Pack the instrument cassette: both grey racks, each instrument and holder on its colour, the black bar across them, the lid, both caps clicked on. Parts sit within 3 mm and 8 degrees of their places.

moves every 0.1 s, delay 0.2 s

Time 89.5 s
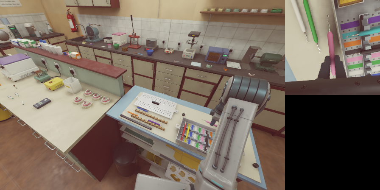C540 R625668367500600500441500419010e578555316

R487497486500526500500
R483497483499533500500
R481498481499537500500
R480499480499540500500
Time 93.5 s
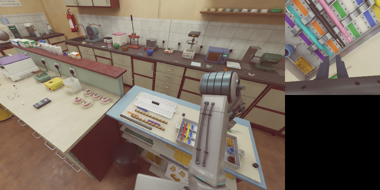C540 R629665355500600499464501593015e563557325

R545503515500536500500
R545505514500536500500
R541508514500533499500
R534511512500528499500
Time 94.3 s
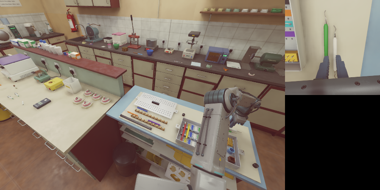C540 R659671365500600499544501590015e582583334

hold
R500500500500500500500
hold
hold
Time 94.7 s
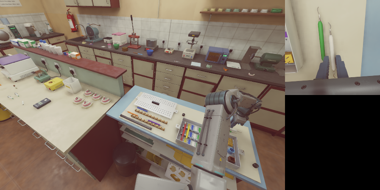C540 R660672366500600500545500589015e583584334

R500506499500501500500
R500513499
R500519500
R500517500
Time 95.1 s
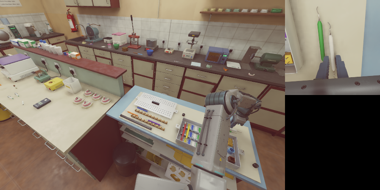C540 R660674366500600500546500589015e583585335

R500513500
R500509500
R500505500
R500502500500500499485
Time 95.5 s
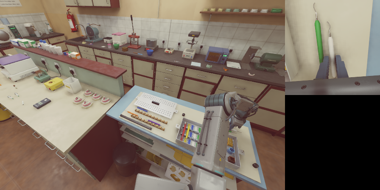C540 R660680366500600500546500589015e584588335

hold
R500500500500500500500
hold
R500499500
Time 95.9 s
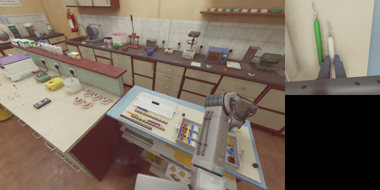C540 R660680366501600500546500589010e584588335

R499493500
R499486501
R500476500e495490498
R499471499500499500500e494487497
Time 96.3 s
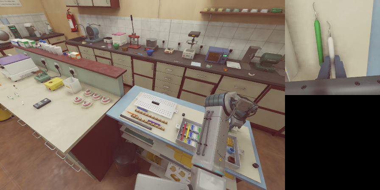C540 R660678366500600500546500589010e584586335

R493474498500495500500e490483497
R485482497500490500500
R473490494500483500500
R464493492500477500500
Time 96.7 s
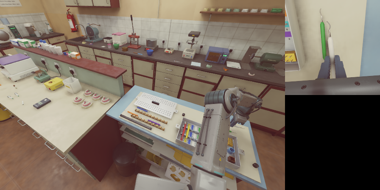C540 R657668365501600500540500591010e580580334

R454494489500470500500
R448494488499466500500
R445496487499464500500
R444497487499464500500e468467483
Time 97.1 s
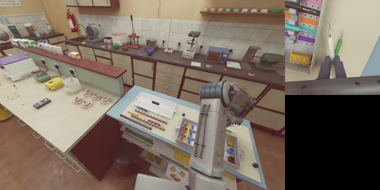C540 R640666361501600501503499600010e568566330

R445499487500464501500e471470481
R445501487500464501500
R445503487500464500500
R446504487499464500500
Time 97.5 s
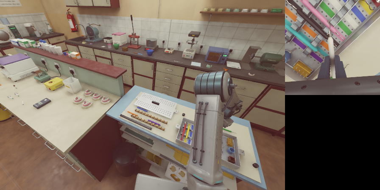C540 R618665356500600501454500589010e556553323

R450505488499467500500
R458506490499472500500
R468509493500479500500
R478513495500486501500
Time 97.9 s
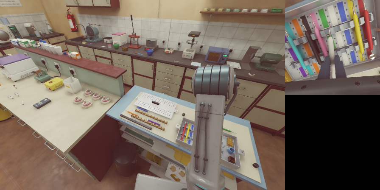C540 R598667352501600500419501559010e549545315

R489515497500493501500
R497512499
R500507500
hold
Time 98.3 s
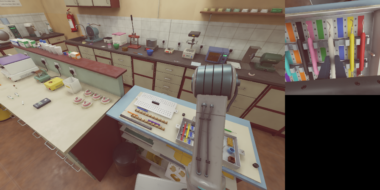C540 R591673350500600500412500547010e549545315

R500500500
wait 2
R500504500
R500508500
R500510501
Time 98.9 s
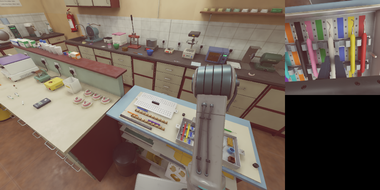C540 R591674350500600500412500548010e550546316

R500508500
hold
R500502500500500500510
R500501500500500500505
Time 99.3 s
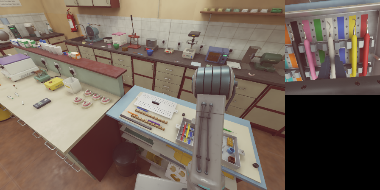C540 R591677350500600500412500548010e551548317

R500499500
R500493500
R501486500
R506479502500504500500
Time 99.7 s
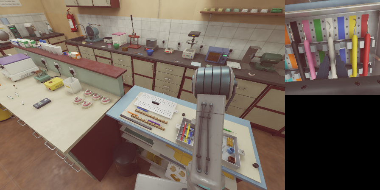C540 R591676350500600500412500548015e550547317

R513475503500510500500
R523480506500518500500
R531489508500524500508e502508510
R539496510500531500500
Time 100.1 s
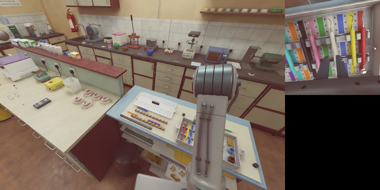C540 R596667352500600500419500559015e549545314

R544496511500535500500
R547496511500537500500
R547498511500537500500
R546500512500537500500
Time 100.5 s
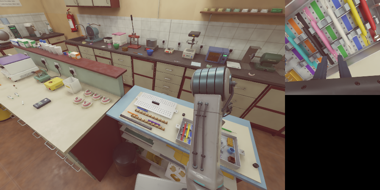C540 R613665356500600500454500589023e554552322

R547501512500537499500
R548503512500537499500
R546506511500536500500
R542509510501533500500e524533516
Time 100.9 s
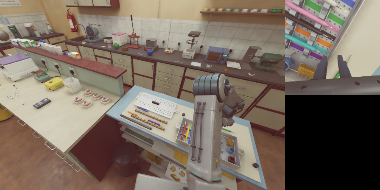C540 R632666360500600499504501600023e562563330

R536511509501528500500
R526512507500521499500
R519511504500515500500
R510506502500508500500
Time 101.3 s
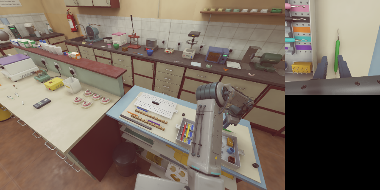C540 R647670364500600500543500590023e571576335

hold
R499500501
hold
hold
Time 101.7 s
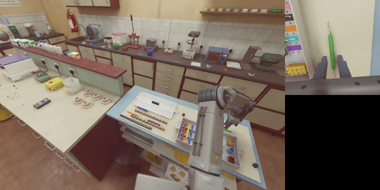C540 R649672364500600499549501587023e574579336

hold
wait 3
R499506499
R499514499
R500519499
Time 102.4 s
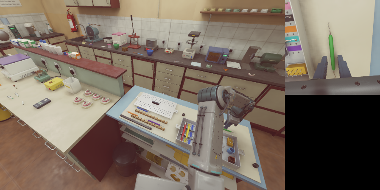C540 R649672364500600500549500587023e573579336

R501518500
R500513499
R500509500
R500504500
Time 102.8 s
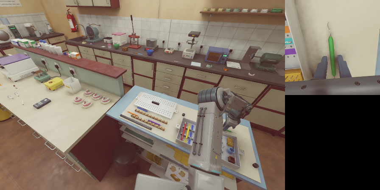C540 R649679364500600499549501587023e575582337

R500502500501501500477
hold
hold
hold
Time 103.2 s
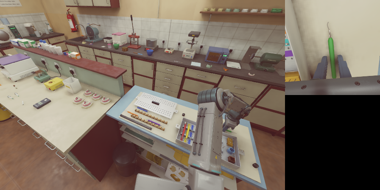C540 R649680364500600500550500587010e575582337

R500499500
R500493500
R500485500
R500476500
R499471500499499500500
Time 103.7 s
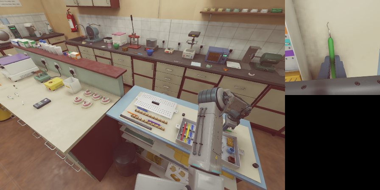C540 R649678364500600500550500587010e574581336

R495475498499495500500
R488482496500490500500e487485496
R479490493500482500500
R472493491500476500500
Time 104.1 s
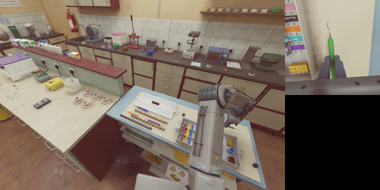C540 R647668363500600500544500590010e571575334

R465495489500469500500
R461495487500465500500
R458496486500463500500
R457497486500463500500
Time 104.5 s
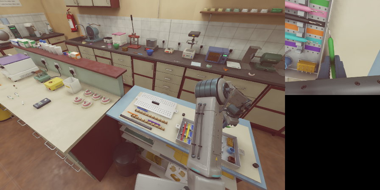C540 R634666359500600500505500600010e563563330

R457499486500463500500
R458501486499463500500
R458503486499463500500e484479481
R459504486499464500500e486481482
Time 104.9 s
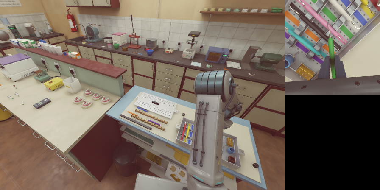C540 R617665354501600501455500589010e556552321

R462504487500467500500e489483483
R467505489500471500500
R476510492500478501500
R483514494500485501500
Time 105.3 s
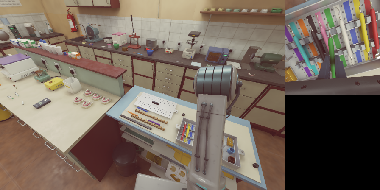C540 R601667349501600500419500559010e551545314

R492514496500493500500
R497511499
R499507500
R500503501500500500500
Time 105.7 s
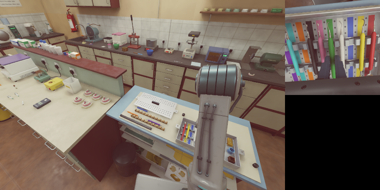C540 R597673347500600500412500547010e552545315

hold
hold
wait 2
R501500500
hold
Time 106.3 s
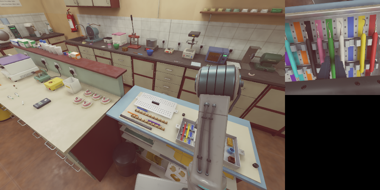C540 R597673347500600500412500547010e552546315

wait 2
R500504499
R500509499
R500510499
R500508500
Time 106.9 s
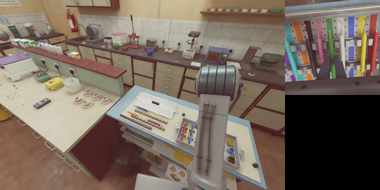C540 R597675347500600500412500548010e553547316

R500504500
R500502500500500500510
R500501500500500500505
hold
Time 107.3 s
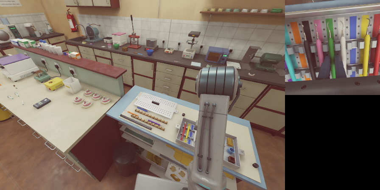C540 R597677347500600500412500547020e554548317

hold
R500499500
R500493500
R499485501
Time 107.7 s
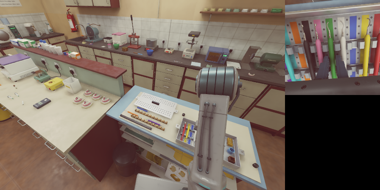C540 R597677347500600500412500547015e554548317

R492476504500497500500
R482471507500493500500
R470473514500488500500
R459480519500484500508
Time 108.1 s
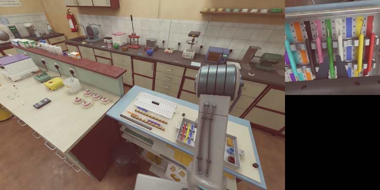C540 R594669349500600500410500544015e549543312

R449489524499480500500
R442494527499477500500e472499497
R438496529500476500500e472502500
R437496529500475500500
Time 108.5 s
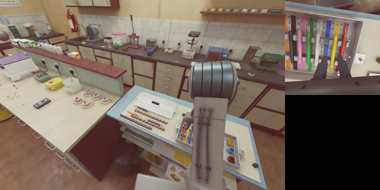C540 R575663358501600500402501519023e539540309

R437497529500475500500
R438498529500475501500
R438500529500476501500
R438500529500476500500
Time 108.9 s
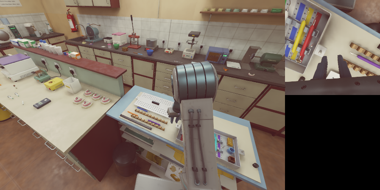C540 R549662370501600500401501484023e530542310

R438501528500476500500
R438501529501475500500e476516512
R438503528500476501500e476519513
R438503528500476501500e476522515
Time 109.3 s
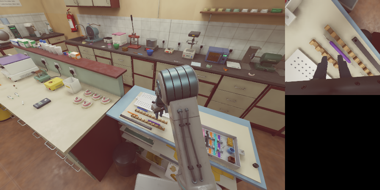C540 R525662382501600500412501452023e521547314

R438504529500476500500
R440505529501476500500
R445511526501478501500
R452515522500481501500
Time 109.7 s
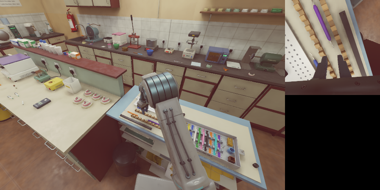C540 R500663394501600500433501425023e511557321

R465515517500486500500
R475512512500490500500
R488507506501495501500
hold
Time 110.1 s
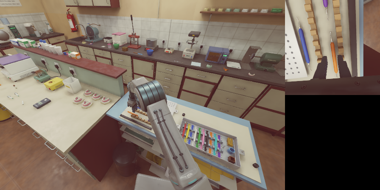C540 R484669401501600500451500413023e506569327

hold
R500499499500500500500
hold
hold
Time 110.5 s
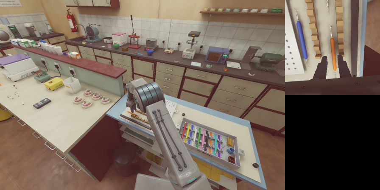C540 R483670402500600500452501412023e506569327

R491506504
R483512507
R485516506
R494514503
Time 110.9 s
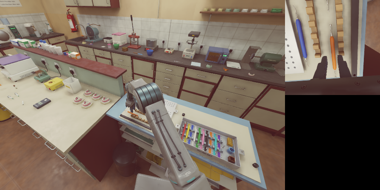C540 R480672403501600500452500412023e504573329

R500513500
R501515500
R500514500
R500509500
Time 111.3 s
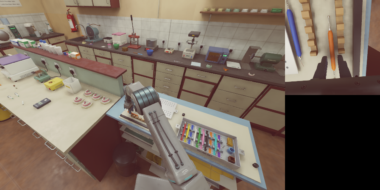C540 R478678404501600500452500412023e503577331

R500504500
R500502500500500500477
hold
hold
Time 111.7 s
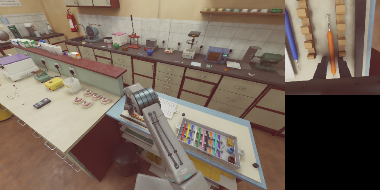C540 R478680404501600500452501412011e502578331

hold
R501499500
R501494500
R500486500
R500476499
R501469499
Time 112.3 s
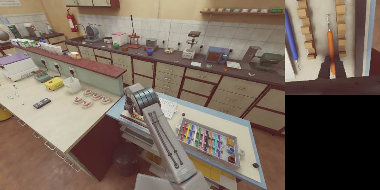C540 R478679404501600500452500412010e503577331

R508467496500502500500
R517470493500505500500
R530480487500510500500e510473485
R540490482500513500500e512472485
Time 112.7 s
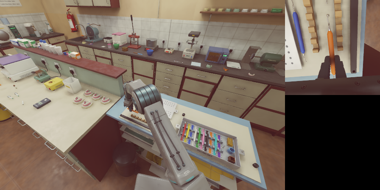C540 R480667403501600500451501413010e505568327

R550496477499517500500e517471484
R558496474499519500500
R562496473500520500500
R562496473500520499500
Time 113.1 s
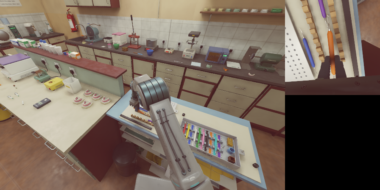C540 R497663395500600500435500424010e512557320

R561497473500520499500
R561498473499520500500
R562498473499520500500
R562498473500520500500e520486488
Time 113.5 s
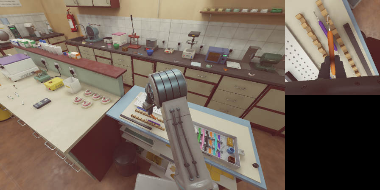C540 R522662384501600501416501445010e522547314

R561499473500520500500
R561499472500520500500
R562500473499520499500
R562501473500520499500
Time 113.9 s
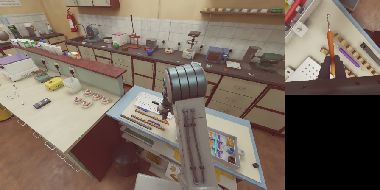C540 R546661373500600500404500471010e531542310

R560502473500520500500
R561502473500520500500
R562502473499520500500e522500501
R561503473500520500500e523502504
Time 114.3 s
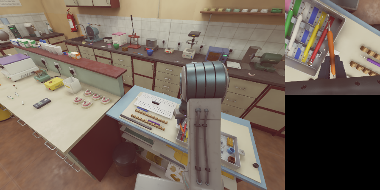C540 R571662361500600500400500499010e541540308

R561507473500520500500e526505506
R561512473500520499500
R555519475499518499500
R546523479500515500500
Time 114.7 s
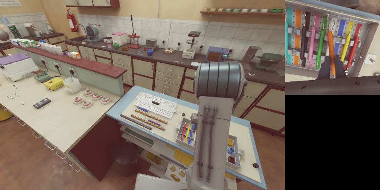C540 R596664350500600500404500527010e552542311

R535520484500511500500
R525514489500508500500
R513507495500504499500
hold
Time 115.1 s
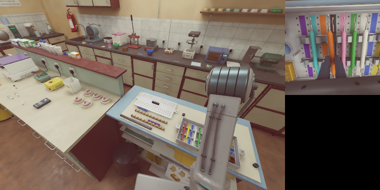C540 R613672342500600500411500545010e562548315

hold
hold
hold
R500504500
